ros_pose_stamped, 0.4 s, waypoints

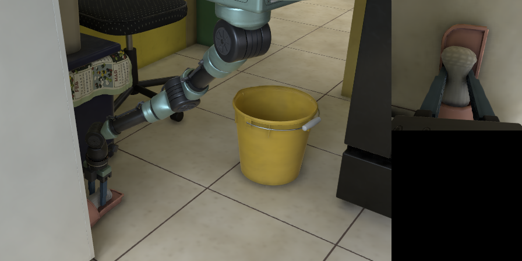R 523 128 40, 13 3 -99, -97 -22 -13, 34. Camera -618 781 997, 63 -60 -49, -69 -72 -1
pose: {position: {x: 0.5227, y: 0.1276, z: 0.0398}, orientation: {x: -0.779, y: 0.623, z: -0.042, w: 0.052}}
gripper: {position: 0.0336}

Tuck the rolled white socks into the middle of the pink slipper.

pose: {position: {x: 0.5140, y: 0.1422, z: 0.0327}, orientation: {x: -0.780, y: 0.623, z: -0.037, w: 0.050}}
gripper: {position: 0.0288}
